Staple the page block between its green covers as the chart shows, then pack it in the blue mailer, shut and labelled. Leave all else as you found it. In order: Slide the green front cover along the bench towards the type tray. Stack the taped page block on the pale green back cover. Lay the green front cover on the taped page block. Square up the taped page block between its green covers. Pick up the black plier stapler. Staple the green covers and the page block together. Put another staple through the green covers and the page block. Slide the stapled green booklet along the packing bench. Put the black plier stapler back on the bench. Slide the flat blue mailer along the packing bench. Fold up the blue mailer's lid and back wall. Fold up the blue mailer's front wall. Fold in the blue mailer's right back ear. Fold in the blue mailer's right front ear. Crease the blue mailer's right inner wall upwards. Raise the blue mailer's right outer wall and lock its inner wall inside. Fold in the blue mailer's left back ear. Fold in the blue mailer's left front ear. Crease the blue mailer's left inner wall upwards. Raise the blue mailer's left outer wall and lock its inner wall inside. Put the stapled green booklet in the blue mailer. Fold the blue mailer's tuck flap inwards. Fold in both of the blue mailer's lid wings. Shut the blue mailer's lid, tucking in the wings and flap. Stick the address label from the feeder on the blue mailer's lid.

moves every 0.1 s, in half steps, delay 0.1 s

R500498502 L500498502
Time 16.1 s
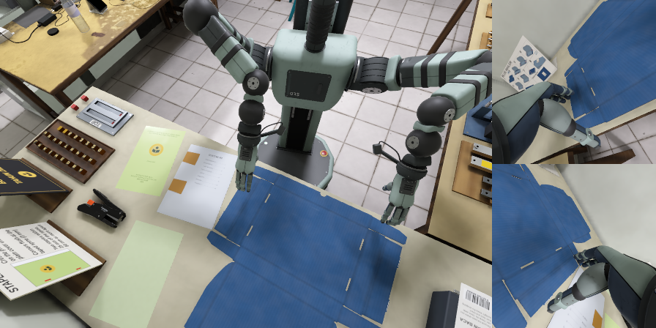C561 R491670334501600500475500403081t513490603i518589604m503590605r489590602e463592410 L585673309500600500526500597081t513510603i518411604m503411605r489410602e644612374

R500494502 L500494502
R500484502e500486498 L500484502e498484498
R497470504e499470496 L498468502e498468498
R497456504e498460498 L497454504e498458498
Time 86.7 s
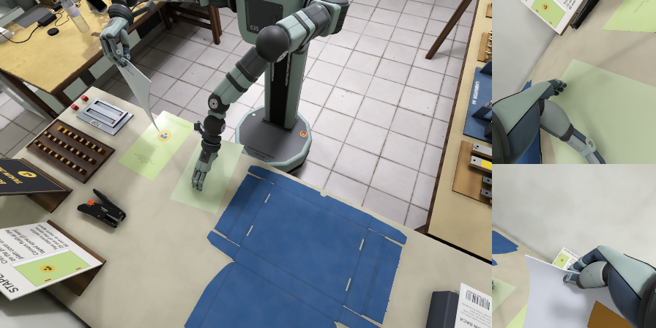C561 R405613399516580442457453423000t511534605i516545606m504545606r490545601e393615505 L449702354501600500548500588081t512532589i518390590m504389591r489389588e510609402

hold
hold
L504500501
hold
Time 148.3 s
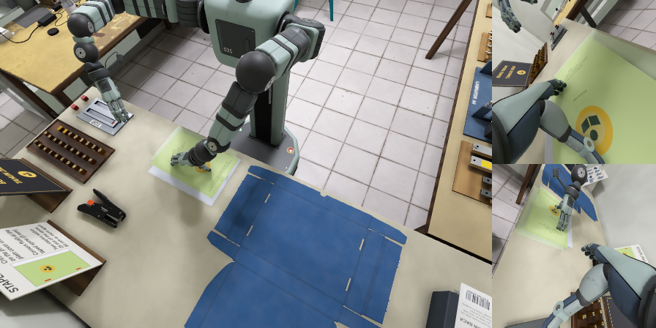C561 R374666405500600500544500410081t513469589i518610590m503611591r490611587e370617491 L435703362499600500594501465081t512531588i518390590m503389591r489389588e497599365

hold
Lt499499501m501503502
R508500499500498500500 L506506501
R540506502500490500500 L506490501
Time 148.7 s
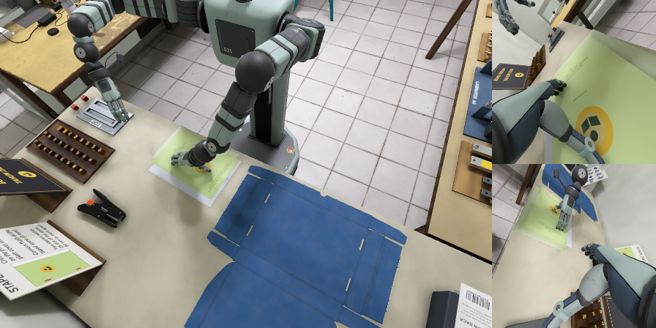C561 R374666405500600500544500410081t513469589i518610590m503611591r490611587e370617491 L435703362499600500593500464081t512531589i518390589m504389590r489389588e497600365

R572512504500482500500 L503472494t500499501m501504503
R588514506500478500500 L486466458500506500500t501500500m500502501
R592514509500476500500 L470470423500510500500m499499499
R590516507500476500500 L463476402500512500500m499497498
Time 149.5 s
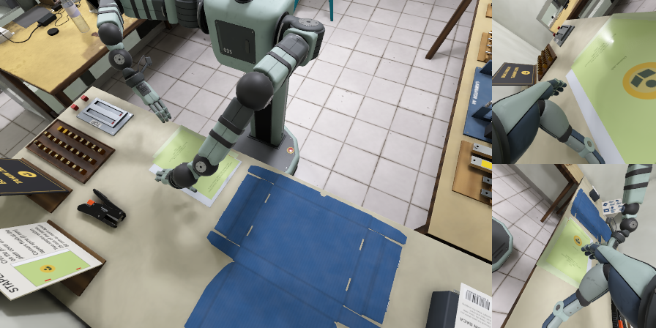C561 R407673407500600500569500428081t513469589i518610590m503611591r490611587e370618488 L426695340501600500589500455081t512531589i518390590m504390591r489389588e497610362

R558544474500480500500 L502496502
R550552463500480500500e497520423
R548552460498480500500
R550552461498480500500
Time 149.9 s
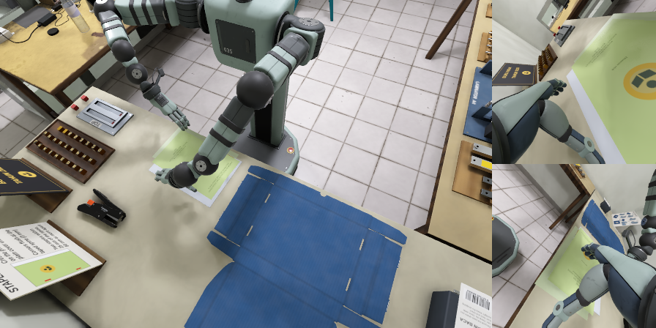C561 R419683401500600501579501439081t513469589i518610590m503611591r490611587e368619475 L426695340500600500589500455081t512531589i518390590m503390591r489389588e497610362

R547548466500482500500
R531530480500488500500
hold
hold
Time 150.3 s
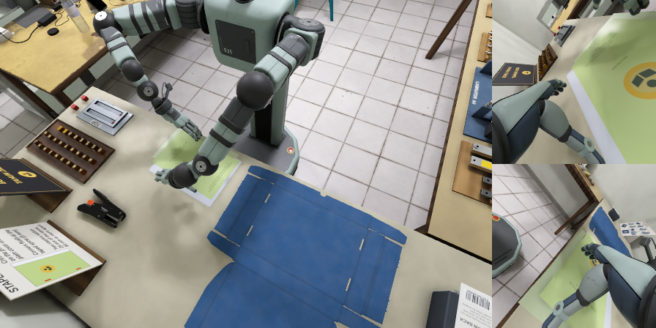C561 R427691395500600500585500448081t513469589i518610590m503611591r490611587e370623461 L426695340500600500589500455081t512531589i518390590m503390591r489389588e497610362

hold
hold
hold
L504500501
R502500498
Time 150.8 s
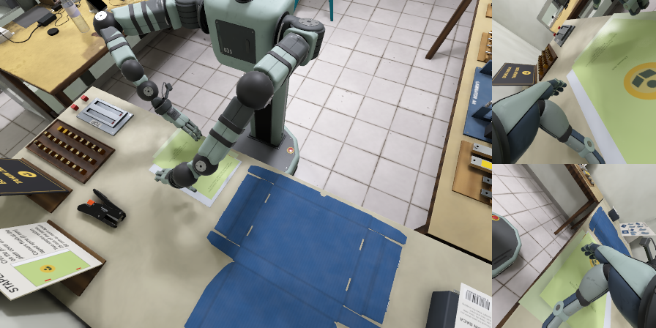C561 R427691395500600500585500448081t513469589i518610590m503611591r490611587e370623461 L426695340500600500589500455081t512531589i518390590m503390591r489389588e497610362

hold
hold
R504498503
hold
L502508502500502500500
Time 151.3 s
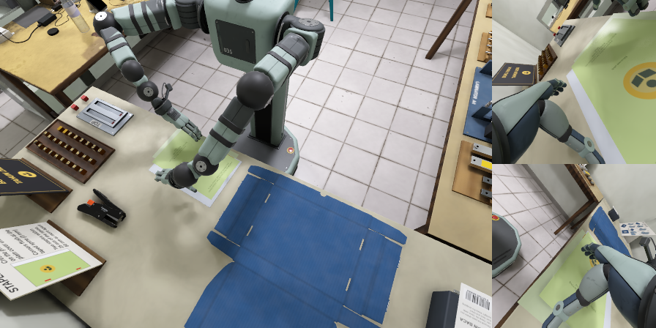C561 R427691395500600500585500448081t513469589i518610590m503611591r490611587e370623460 L426695340500600500589500455081t512531589i518390590m503390591r489389588e497610362

L499522504500504500500
L495534503500506502500
L493536503500508502500
L495528503
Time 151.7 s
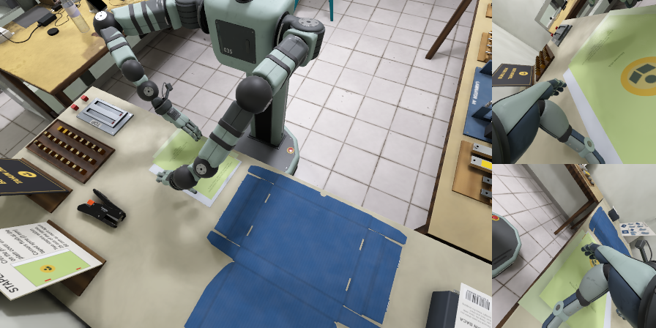C561 R427691395500600500585500448081t513469589i518610590m503611591r490611587e370623460 L426699340500600500588500453081t512531589i518390590m503390591r489389588e496615362

L499512504500502500500
hold
L504498501
hold
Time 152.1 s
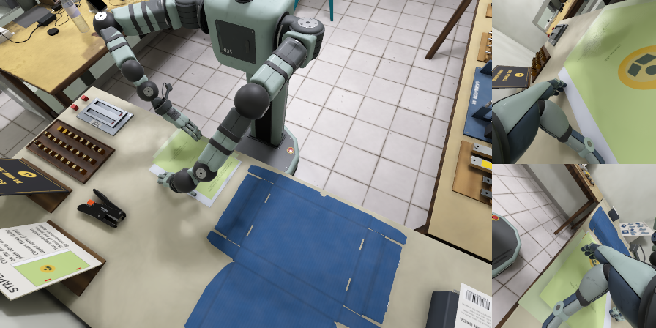C561 R427691395500600500585500448081t513469589i518610590m503611591r490611587e370623460 L425703341500600500587500450081t512531589i518390590m503390591r489389588e495620362

hold
L504502503
L504506503
L504512503t501500500
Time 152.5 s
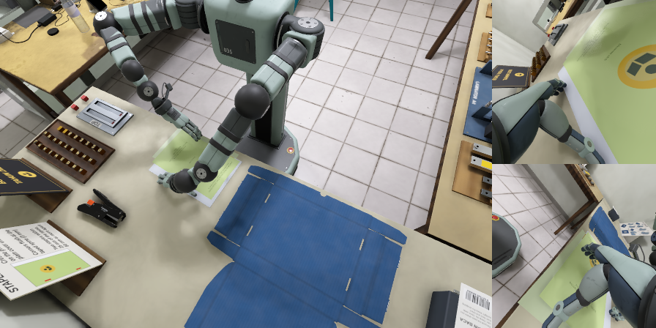C561 R427691395500600500585500448081t513469589i518610590m503611591r490611587e370623461 L425703340500600500587500451081t512531589i518390590m503390591r489389588e495620362

L504514503
L504516503t501500500
hold
hold
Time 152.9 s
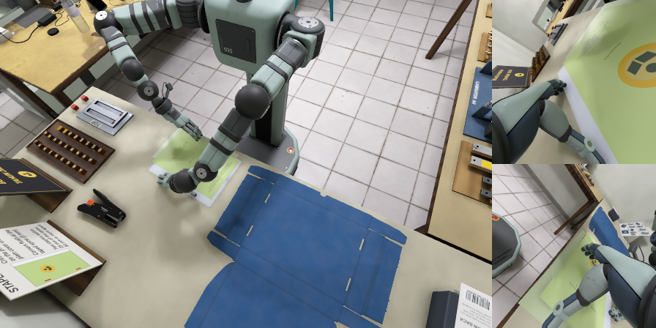C561 R427691395500600500585500448081t513469589i518610590m503611591r490611587e370623460 L424704340499600499587500450081t513531588i518390589m503390591r489389588e494621362

L506514503
L510512503502498500500t500500501
L512512502502494500500
L514510500502492498500i499500500
L516510500502492500500
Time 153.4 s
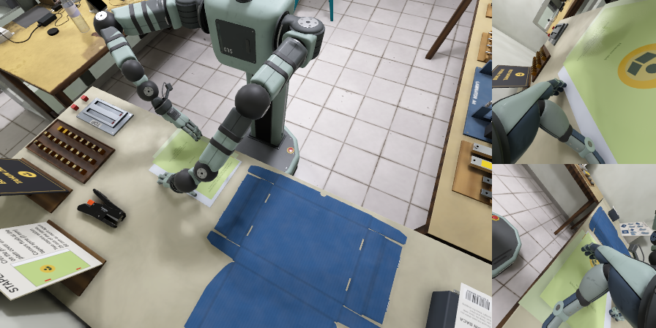C561 R427691395500600500585500448081t513469589i518610590m503611591r490611587e370623460 L425704340499600500588500452081t512532589i518390590m503390591r489389588e495620362

L512514500i499500501
L510516501t503500501
L508516503502498500500
hold
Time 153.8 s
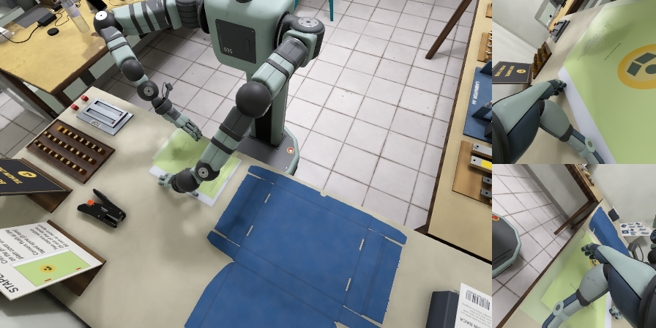C561 R427691395500600500585500448081t513469589i518610590m503611591r490611587e370623460 L426704340500600499589500455081t511532589i518389590m503389591r489389588e495619362

Lt503499500
hold
R503502494 Lt504499500
R509512467500504500500 L508518503
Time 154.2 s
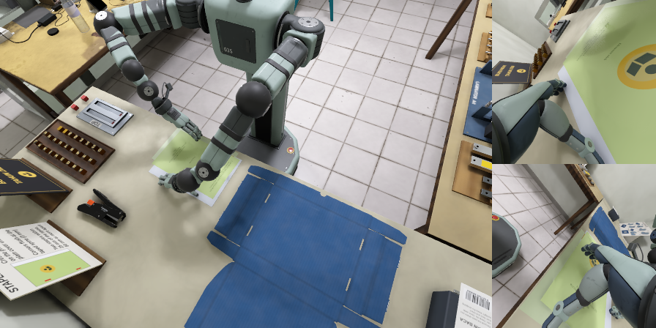C561 R427691395500600500585500448081t513469589i518610590m503611591r490611587e370623460 L426704340500600500589500455081t511531588i518389590m503389591r489389588e496619362

R515522437500506500500 L508520503i499501500
R519528424500506500500 Lt504499501
R519528426500506500500e526524431 L508520503
R512528455 L508522503i499502501
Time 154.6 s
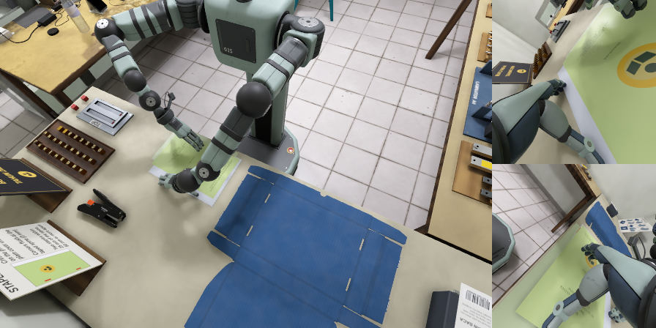C561 R429695384500600500584500445081t513469589i518610590m503611591r490611587e373625450 L426704340499600500589500455081t512531588i518389589m503389591r489389588e496619362

R506526485 Lt504499502
R502518498 L509520505
Li498502502
hold
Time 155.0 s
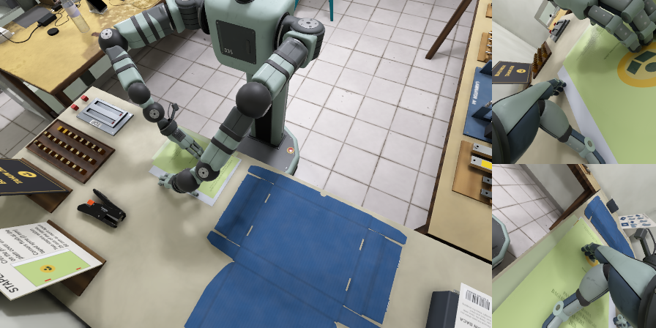C561 R431701378500600500583500444081t513469589i518610590m503611591r490611587e376629444 L426704340500600499589500455081t513532588i518389589m503389590r489389588e495619362

hold
R500500500 Li499502502
R500502500 Lt504499502m501500501
R502504500 Li499503502
R502506500
Li499503502
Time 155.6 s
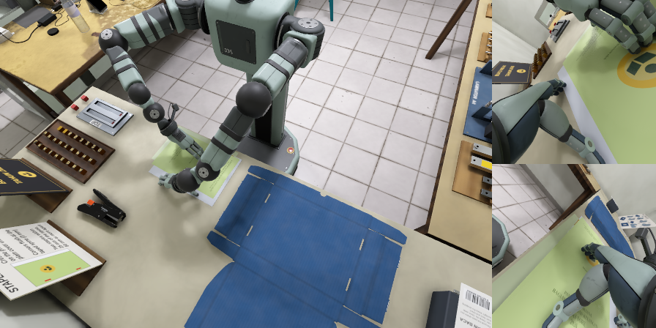C561 R431701378500600500583500444081t513469589i518610590m503611590r490611587e376629445 L426704340500600499589500455081t512531589i518389589m503389591r489389588e495619362

Rm500499501
Lt505498502i499503503
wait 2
R502504498m500498502
R507502495502496502500t499499499
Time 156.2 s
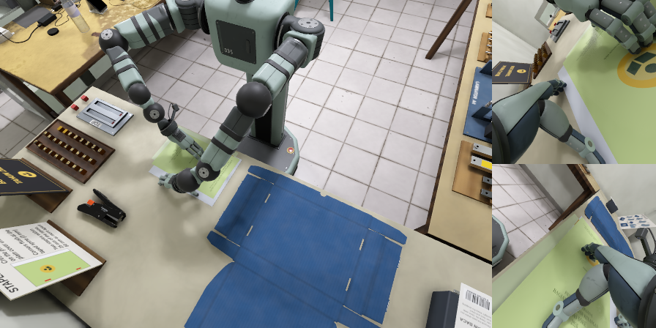C561 R431701378501600499583499444081t513469589i518610590m503611590r490611587e375630445 L426704340499600499589500455081t513531589i518389590m503389591r489389588e496619362

R509502493
R511504493502496502500 Li498504502m501501499
R509504495502496502500
Rt501500500
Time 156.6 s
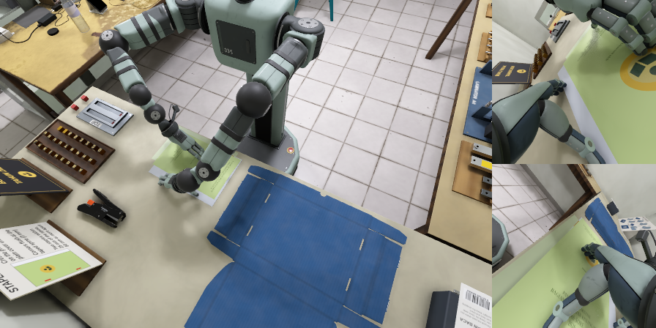C561 R432701377501600499584499446081t512469589i518610590m503610591r490611587e376629443 L426704340499600499589500455081t513532588i518390589m503390591r489389588e496619362

Rm500500501 Lm501500500
Lt505498503i498504503
hold
R502494498500500500500
R502486500502500500500 Lm501500501
R505484509497500506500
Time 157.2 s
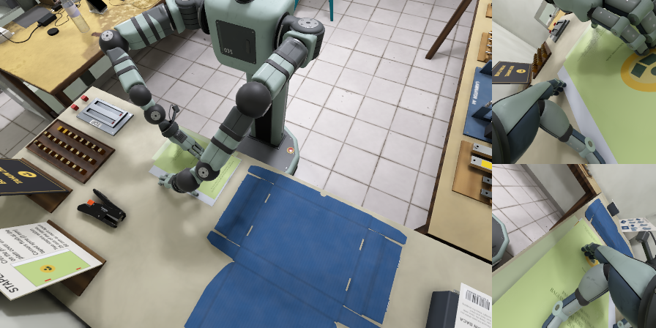C561 R432701377501600499584498446081t513468589i518610590m503610592r490611587e376629443 L426704340500600499589500455081t513532589i518390589m503390590r489389588e495619362

R509490523484500512500m500501499
R511496536475500517500 Li498504504
R511498540471500516500
R511498538471500516500
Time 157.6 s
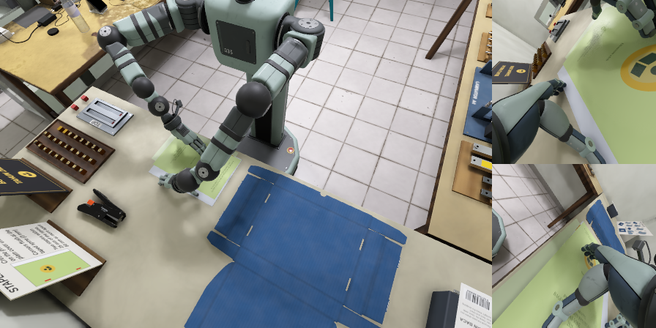C561 R434699381493599489584500446081t513468589i518610590m503611591r490611587e374628448 L426704340500600499589500455081t513531589i518389589m503389591r489389588e495619362

R511498538471500516500 Li498505503
R511498538471500516500 Lm501500500
R511500540473500516500e493532548
R508508529480500513500e494534540 Lt504498502
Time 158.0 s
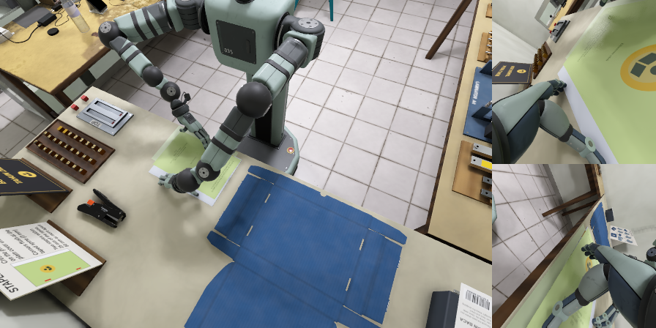C561 R435698389482593468584498446081t513468589i518610590m503611591r490611587e371630457 L426704340499600499589500455081t513531589i518390590m503389591r489389588e496619362

R504522515e501528520
R502526502498500502500e501518506
R502514498 L508522503i499505503
hold
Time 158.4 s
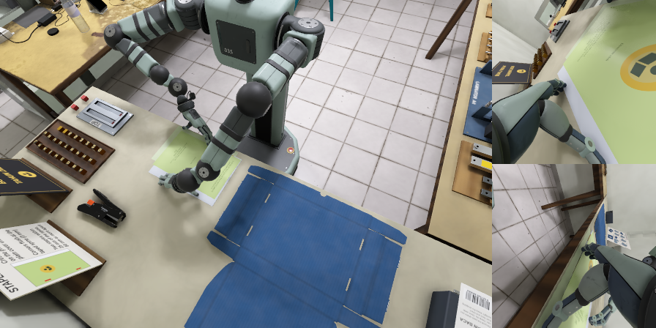C561 R436702392476588460584498446081t513468589i518610590m503611591r490611587e371636463 L426704340499600499589500455081t513531589i518390590m503389591r489389588e496619362

Lt504497502
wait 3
R502502498 Li498505503
Ri501500500 Lt503497503
hold
hold
Lt503497504
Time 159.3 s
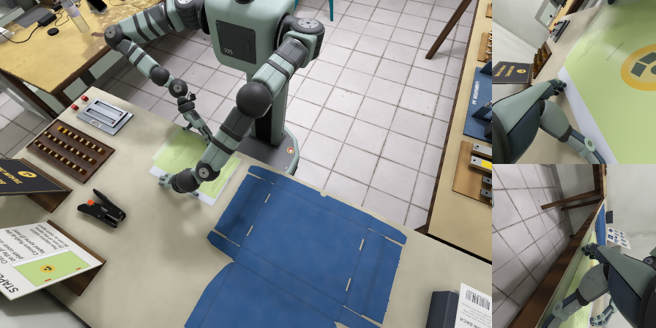C561 R436702392476588459584498446081t513468589i517610589m503611591r490611587e371637463 L426704340499600499589500455081t513532588i518390589m504389591r489389588e496619362

R500504500 Li498506504
Rt499501500
Lm500500499
R502504498
Lt503496503
Rt500500501i502499501 Lm500500501
hold
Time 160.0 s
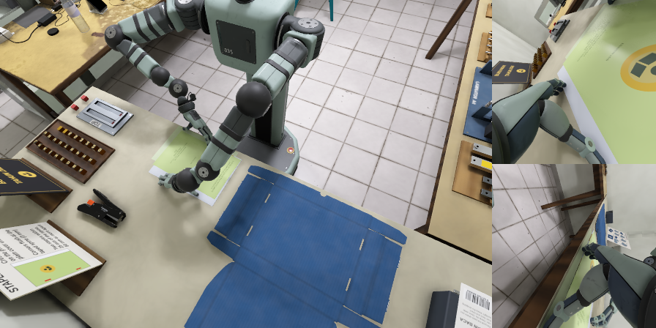C561 R436702392476588459584498446081t512469588i517611589m503611591r490611587e371637463 L426704340500600499589500455081t513532588i517390589m503389590r489389588e495619362

hold
R505502495t501501501i503499501 Lt504496504
R512504490 Lm501500500
R516504486
R518504484500498500500i502499501 Li499506505
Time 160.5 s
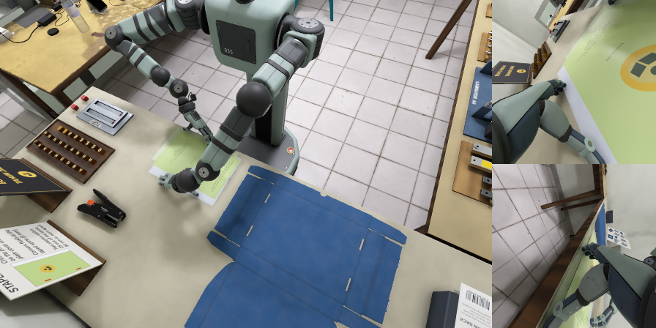C561 R437702392476588459584498446081t512469589i518610589m503611591r490611587e371637461 L426704340499600499589500455081t513532588i517390589m503389591r489389588e496619362

R518502484
R520502485
R516504488i502499501
R509504493500498500500 Lt503496504
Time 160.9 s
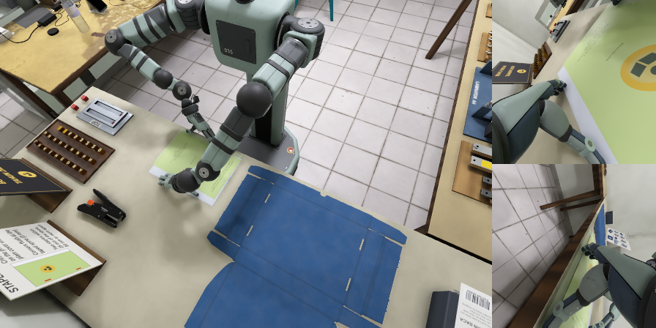C561 R440702389477588459584498446081t512469589i518610590m503611591r490611587e373638456 L426704340499600499589500455081t513532588i518390590m503389591r489389588e496619362

hold
Rt501501501 Lm501500501
Ri502499501
R502494498 Lt504495505
R500486498 Lm500501500
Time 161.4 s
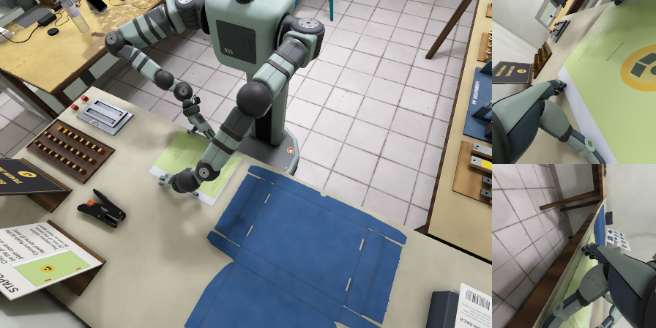C561 R441702388477588459585497447081t513469589i518610590m503611591r490611587e373638455 L426704340499600499589501455081t513531589i518390590m504389591r489389588e496619362

R494478499507500497500
R479476503518500490500t500499500i499500500
R467478505524500485500i498501499 Lt503495504i498506503
R463478507529500484500
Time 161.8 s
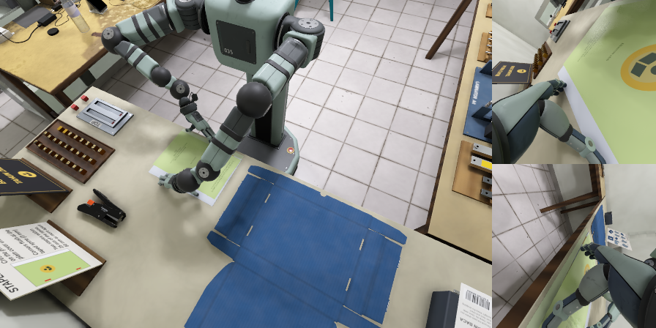C561 R439698389480591464585498447081t513469590i519609590m503611591r490611587e372632455 L426704340499600499589500455081t513531589i518390590m503389591r489389588e496619362

R463480507529500484500
R463480507531502484500t499500499
R465480507530502486500 Lt503495505
R463478507528500486500
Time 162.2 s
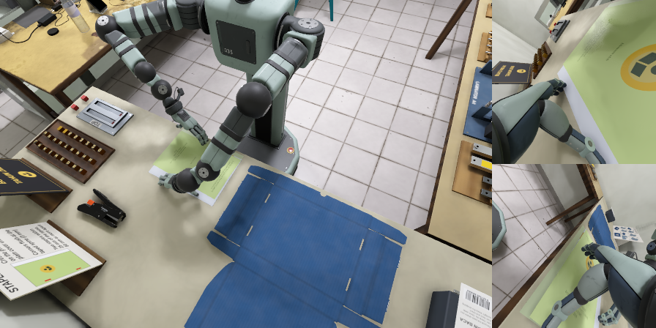C561 R431694391492598484585499447081t513469589i518610590m503611591r490611587e370625459 L426704340499600499589500455081t513532588i518390589m503389591r489389588e496619362

R471484504522500487500
R488492502 Li498507504
hold
hold
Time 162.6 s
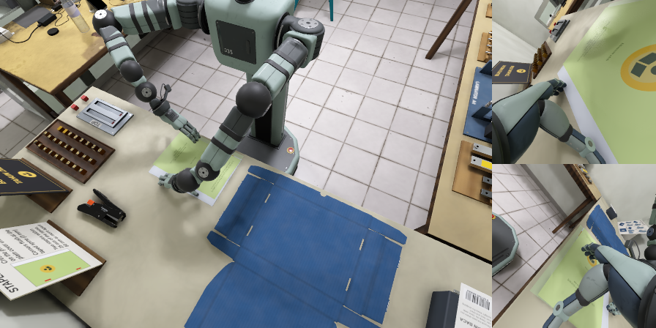C561 R426691393500600499584499446081t512469589i518610590m503611591r490611587e370622460 L426704340500600499589500455081t513532589i518390589m503389591r489389588e496619362

Li499506505
R511508481e505512478
R525520449502502500500
R537530426
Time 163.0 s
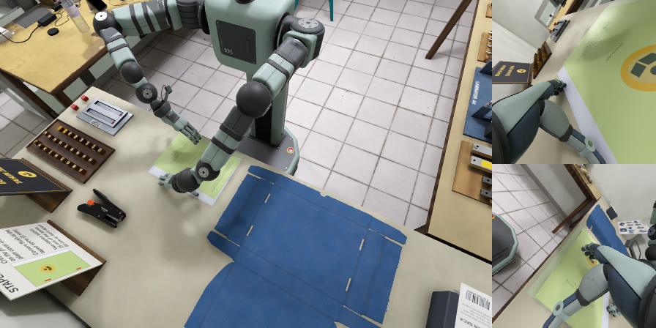C561 R427692390500600500584500446081t512469589i518610590m503611591r490611587e371623458 L426704340499600499589500455081t513531589i518390590m503389591r489389588e496619362

R539534421500502500500
R531534440 Lt502494505
R516532472
R505522493
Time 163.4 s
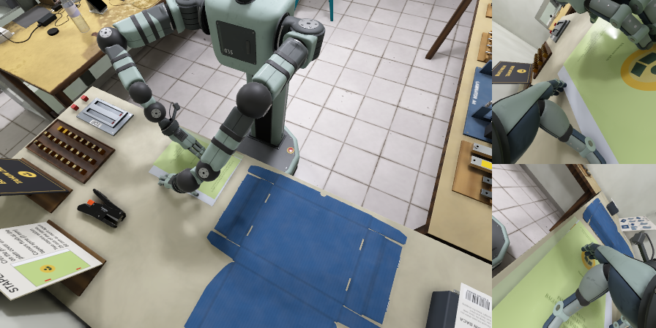C561 R434699376500600500584500445081t512469589i518610590m503611591r490611587e377626442 L426704340499600499589500455081t513531589i518390590m503389591r489389588e496619362

R500512502
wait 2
Rm501499501 Lm500499500
hold
R500504498m501498501
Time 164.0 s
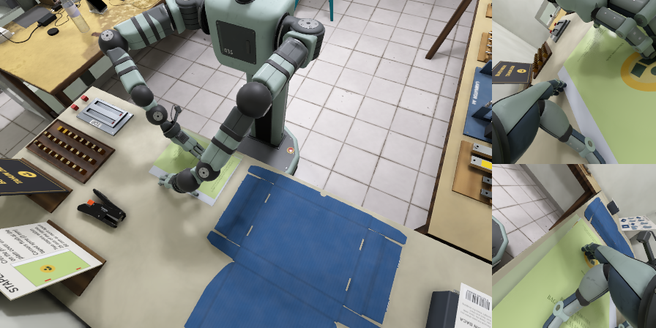C561 R434701376500600500584499445081t512469589i518610590m503612590r490611587e377628441 L426704340499600499589500455081t513531589i518390590m503389591r489389588e496619362

Lm500501500
R502504500
Rm500498501
Li499507504
hold
Rm500498502
hold
